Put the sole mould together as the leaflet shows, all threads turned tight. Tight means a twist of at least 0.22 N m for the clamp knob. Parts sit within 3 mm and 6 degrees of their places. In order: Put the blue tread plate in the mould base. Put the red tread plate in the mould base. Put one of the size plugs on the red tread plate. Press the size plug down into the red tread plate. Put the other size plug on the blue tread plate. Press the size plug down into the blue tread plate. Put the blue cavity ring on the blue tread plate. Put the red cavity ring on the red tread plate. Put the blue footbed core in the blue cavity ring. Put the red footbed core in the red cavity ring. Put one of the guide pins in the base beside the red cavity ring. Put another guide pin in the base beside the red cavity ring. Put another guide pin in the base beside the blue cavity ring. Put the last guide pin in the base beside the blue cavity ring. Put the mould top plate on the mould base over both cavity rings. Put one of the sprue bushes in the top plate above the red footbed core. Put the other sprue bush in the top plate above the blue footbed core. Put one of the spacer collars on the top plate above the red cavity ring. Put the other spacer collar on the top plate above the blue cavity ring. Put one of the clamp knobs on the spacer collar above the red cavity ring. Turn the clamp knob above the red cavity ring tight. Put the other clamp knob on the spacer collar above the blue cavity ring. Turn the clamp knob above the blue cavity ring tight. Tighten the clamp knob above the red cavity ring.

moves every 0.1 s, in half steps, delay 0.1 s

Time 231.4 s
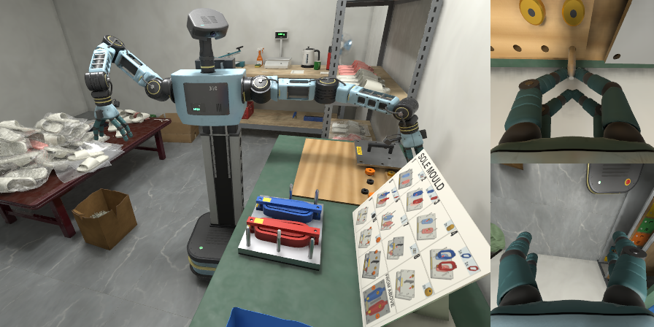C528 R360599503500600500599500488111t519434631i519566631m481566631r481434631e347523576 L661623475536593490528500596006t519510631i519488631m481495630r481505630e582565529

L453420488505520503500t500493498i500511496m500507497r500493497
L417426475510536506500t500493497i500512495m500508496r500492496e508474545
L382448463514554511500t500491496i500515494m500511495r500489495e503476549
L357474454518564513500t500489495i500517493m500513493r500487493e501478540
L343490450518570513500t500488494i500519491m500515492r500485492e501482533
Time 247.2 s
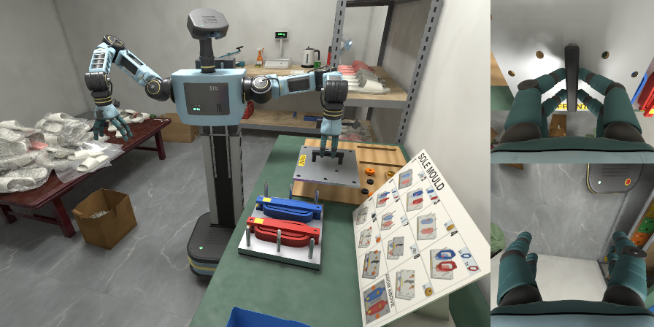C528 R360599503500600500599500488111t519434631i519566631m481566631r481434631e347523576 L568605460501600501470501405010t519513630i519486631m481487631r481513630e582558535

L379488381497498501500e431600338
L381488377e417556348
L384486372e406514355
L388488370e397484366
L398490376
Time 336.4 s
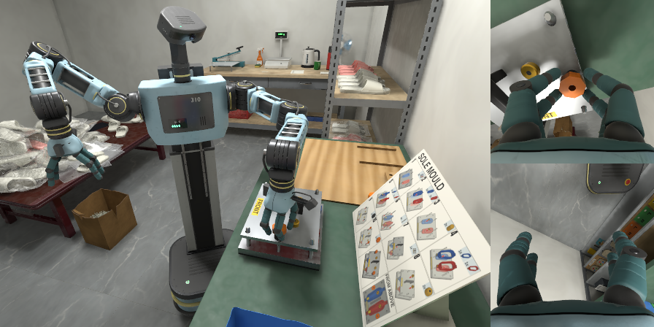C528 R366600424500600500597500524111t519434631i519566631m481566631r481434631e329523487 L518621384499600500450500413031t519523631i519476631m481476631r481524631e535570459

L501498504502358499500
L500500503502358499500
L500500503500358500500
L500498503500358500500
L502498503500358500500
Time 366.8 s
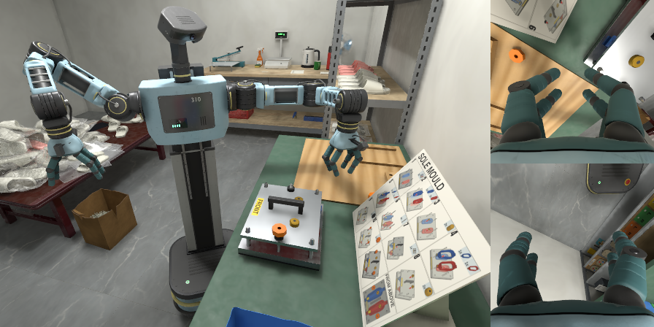C528 R367599424500600500597500524111t519434631i519566631m481566631r481434631e329523487 L576606437499600500406499467033t519525631i519475631m481475631r481525631e566565511

L655522538502434499500
L647546534500438497500
L626580530500446497500
L601608523500456497500
L568618516500470497500
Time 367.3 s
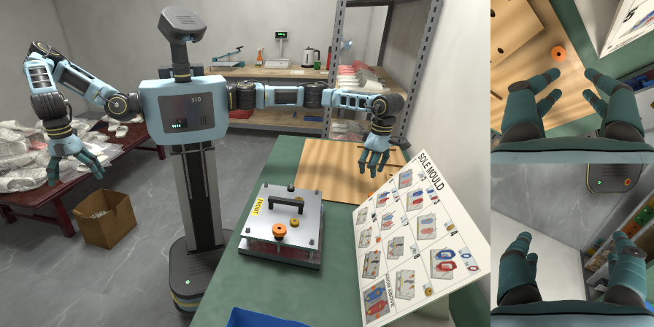C528 R367599424500600500597500524111t519434631i519566631m481566631r481434631e329523487 L603612444498600500426499433033t519525631i519475631m481475631r481525631e566566510

L541614511499482496500
L520592507
L508566504
L501538502
hold
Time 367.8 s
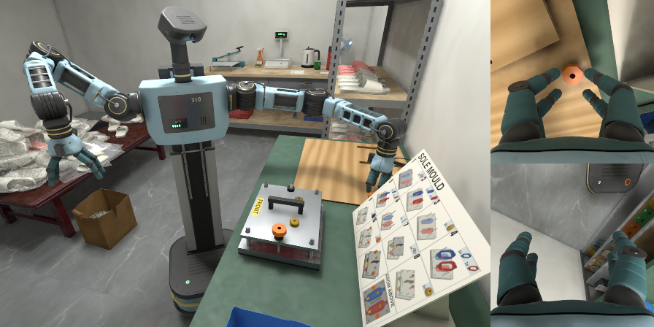C528 R367599424500600500597500524111t519434631i519566631m481566631r481434631e329523487 L612634446499600500436499423033t519525631i519475631m481475631r481525631e565571506

hold
hold
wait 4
L496498501
hold
hold
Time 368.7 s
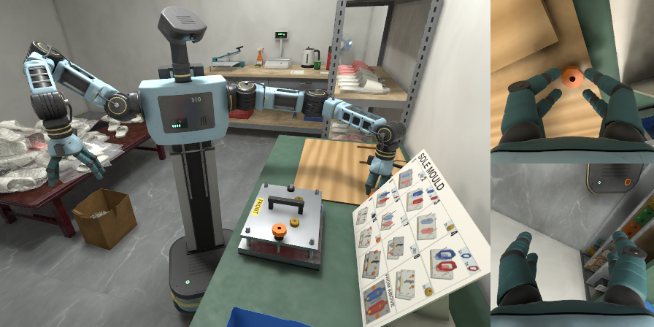C528 R367599424500600500597500524111t519434631i519566631m481566631r481434631e329523487 L612635446500600500436500423033t519525631i519475631m481475631r481525631e565572505

hold
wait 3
L498512501
L498526501
L497536502
L497534502
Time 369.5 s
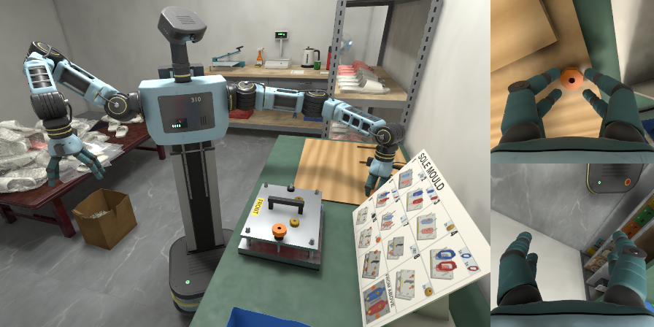C528 R367599424500600500597500524111t519434631i519566631m481566631r481434631e329523487 L612638445500600500436500423033t519525631i519475631m481475631r481525631e565572505

L498522501
hold
hold
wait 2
Lt500494500i500504500m500506500r500495500
hold
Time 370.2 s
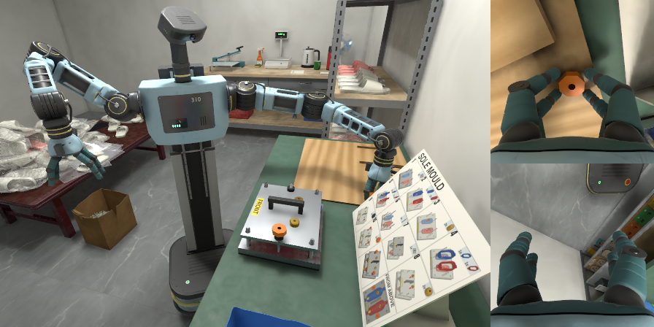C528 R367599424500600500597500524111t519434631i519566631m481566631r481434631e329523487 L612641445500600500436500423033t519525631i519475631m481475631r481525631e565574505

Lt500494500i500504500m500506500r500495500
Lt500494500i500504500m500506500r500495500
Lt500494500i500504500m500506500r500495500
Lt500494499i500504500m500506499r500495500
Lt500500499i500504500m500501499r500495500
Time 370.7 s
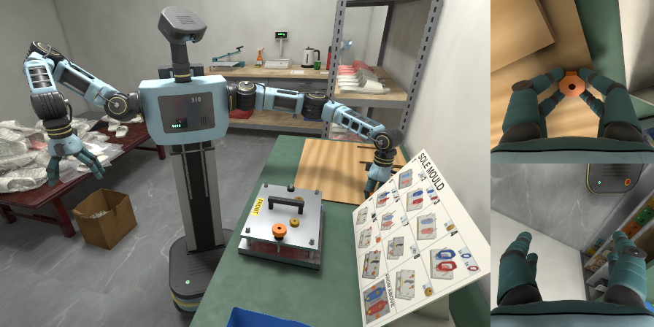C528 R367599424500600500597500524111t519434631i519566631m481566631r481434631e329523487 L612641445500600500436500423020t519516632i519481631m481482632r481518631e565574505

Lt500498499i500501500m500504499r500498500
Lt500490496i500512496m500516494r500488495
Lt500482492i500523489m500527487r500477488
Lt500478489i500530484m500533481r500470483
Lm500532482
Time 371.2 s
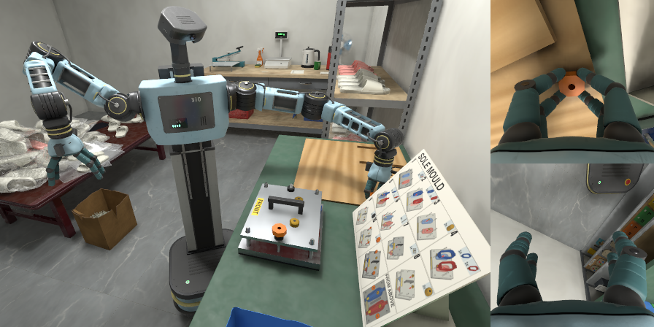C528 R367599424500600500597500524111t519434631i519566631m481566631r481434631e329523487 L612641445500600500436500423014t519514630i519483631m481484631r481515631e565574505

L497486502500498500500t499481491
L497464502
L490428503500492500500
L479390506500482500500
L459374509500462500500
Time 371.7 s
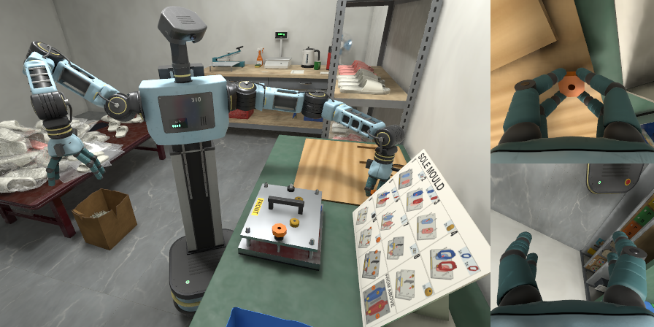C528 R367599424500600500597500524111t519434631i519566631m481566631r481434631e329523487 L612637446500600500437500423012t519513630i519484630m481485631r481514630e565572506

L437380513500438500500
L419408516501418502500
L409442519501408502500
L403470518501404502500
L402488517501402502500
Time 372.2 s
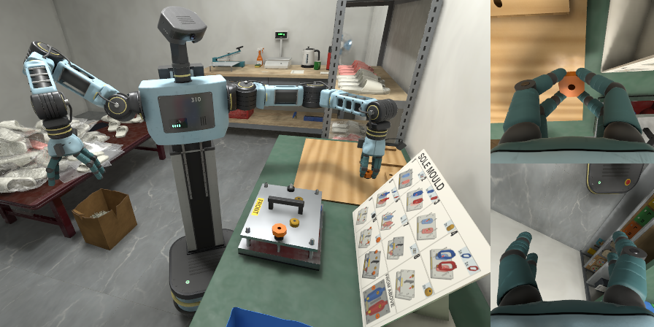C528 R367599424500600500597500524111t519434631i519566631m481566631r481434631e329523487 L601617448501600499472499404012t519513630i519484630m481485631r481514630e566567516

L401494512501400502500
L402498510501400502500
L399500507500400503500
L401500502500400503500
L402500500500400503500
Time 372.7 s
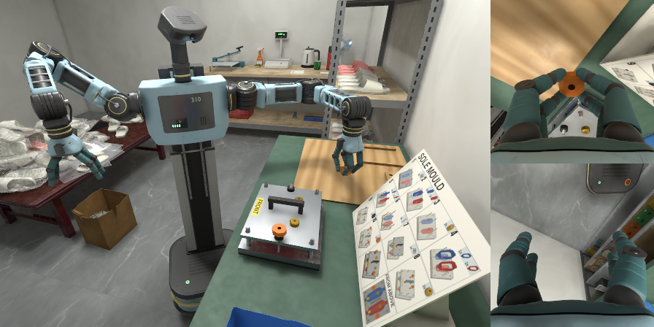C528 R367599424500600500597500524111t519434631i519566631m481566631r481434631e329523487 L582615450501600500537499407012t519513630i519484630m481485631r481514630e565565525

L402498494501402502500
L403500491501402502500
L402500487501402502500
L404500483500400503500
L403500478500400503500
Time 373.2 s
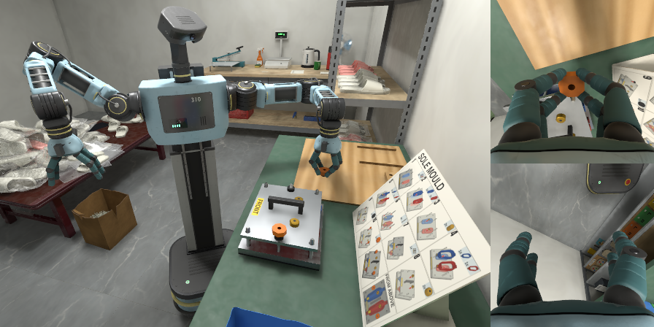C528 R367599424500600500597500524111t519434631i519566631m481566631r481434631e329523487 L563615448501600500587499451012t519513630i519484630m481485631r481514630e565565524

Re500500500 L405498474498402501500e503502458
L407498473500402500500
L412498474500408500500t499482492i501529484m501531482r501472484
L420498478500416500500
L435498481498432501500
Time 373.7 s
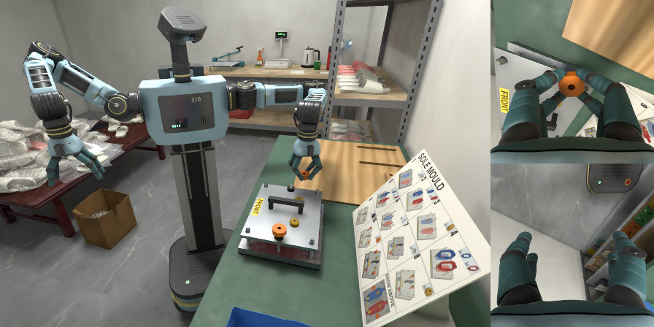C528 R367599424500600500597500524111t519434631i519566631m481566631r481434631e329523487 L546615444501600500600499509012t519513630i519484630m481485631r481514630e566566516

L450500488498448501500
L468500491498466501500
hold
hold
hold
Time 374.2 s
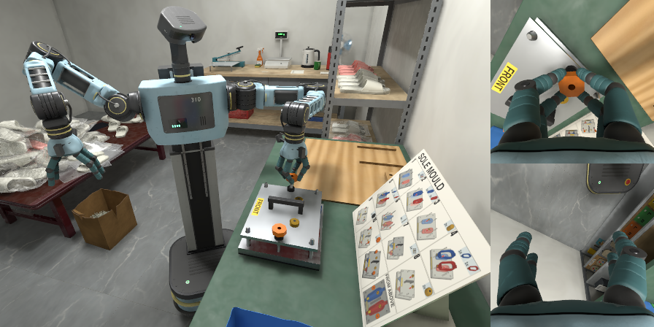C528 R366599424500600500597500524111t519434631i519566631m481566631r481434631e329523487 L535615440501600500588499548012t519513630i519484630m481485631r481514630e566567510

L500498503
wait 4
Li501529483m501531482r501472484
Li501529483m501531482r501472484
Lt498482492i501529484m501531482r501472484
Li501529484m501531482r501472484
